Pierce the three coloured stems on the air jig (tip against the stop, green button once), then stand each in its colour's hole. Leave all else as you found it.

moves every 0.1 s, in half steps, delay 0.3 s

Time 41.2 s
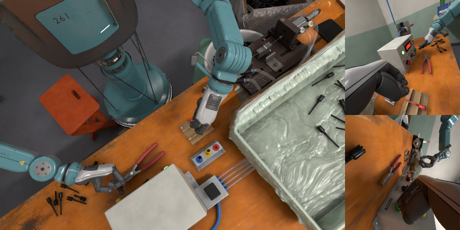C568 R431665252546559434584496554000t521544580i517548625m506544574e332601293 L491655306464593493530518594009t515463623i521441625m504439625e505622403

L473536535453530418500
L478540524466520424500
L484540511479508444500
L493536500488500466500
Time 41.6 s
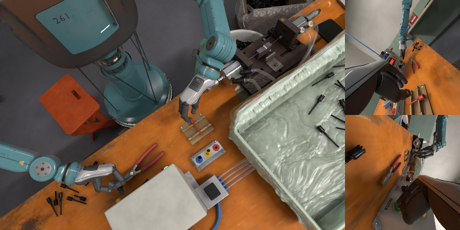C568 R431665252546559434584496554000t521544580i517548625m506544574e332601293 L487662314500589455572531562015t515469624i521438625m504438626e503628421

L499522497495498485500
hold
L500500500500498500500
hold
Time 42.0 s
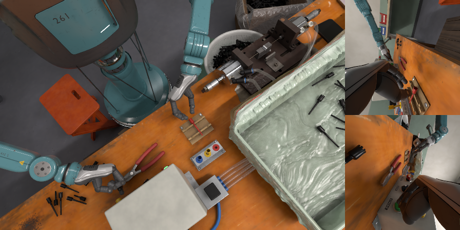C568 R431665252546559434584496554000t521544580i517548625m506544574e332601293 L485669315528577442583511555016t515469624i521438625m504438626e500632425

hold
L504516493
L508532488
L508534488500502500500
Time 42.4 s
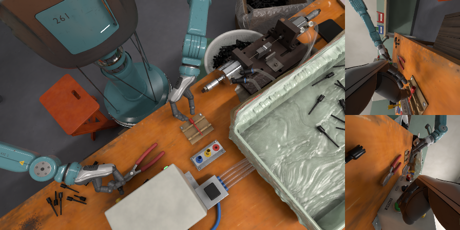C568 R431665252546559434584496554000t521544580i517548625m506544574e332601293 L485670315529576442582510556015t515469624i521438625m504438626e499632425

L505528492
L503516495
L501506498
hold
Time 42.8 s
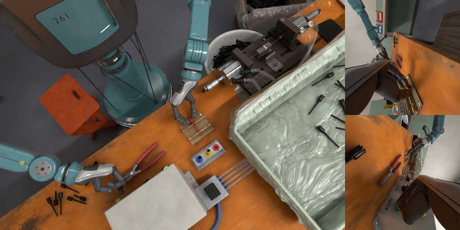C568 R431665252546559434584496554000t521544580i517548625m506544574e332601293 L487675313529576442583510555015t515469624i521438625m504438626e499632423

Lt500496500i500503500m500503500
L500502500t500494500i500505500m500506500
Li500505500
Lt500499500i500507500m500506500
Li500507499m500501499
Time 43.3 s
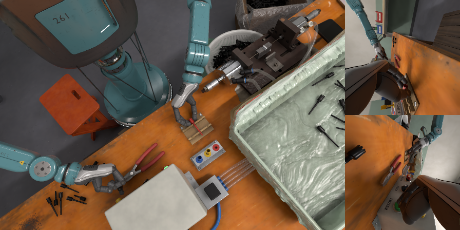C568 R431665252546559434584496554000t521544580i517548625m506544574e332601293 L487677313529576442583511555013t515467625i521439626m504439626e499632423

Lt500497499i500505499m500502499
Lt501491498i500505498m500503499
R500500500 Lt502485496i500508497m500504499
Lt502482494i500511496m501505498
